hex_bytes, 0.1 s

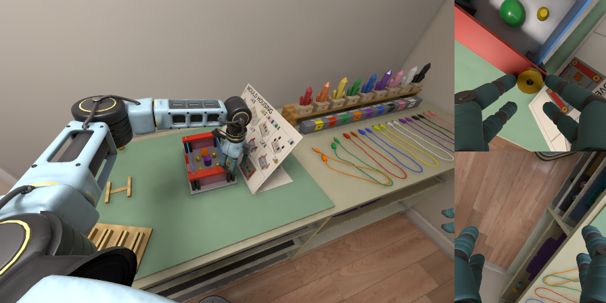R 473 330 104, 0 100 0, -76 0 65, 112, tips 19 -66 131, 19 66 131, -19 66 131, -19 -66 131. L 25 487 413, 0 100 0, 59 0 81, 31, tips 19 24 131, 19 -23 131, -19 -24 131, -19 24 131. Base. Head 27 45. Camera 604, 0 71 71, 100 0 0

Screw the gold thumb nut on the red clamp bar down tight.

80080080080080080000080080080080080080080080080080080080080883A7FE8057FA527B8E800800800800800800800800800800800800800800800800800
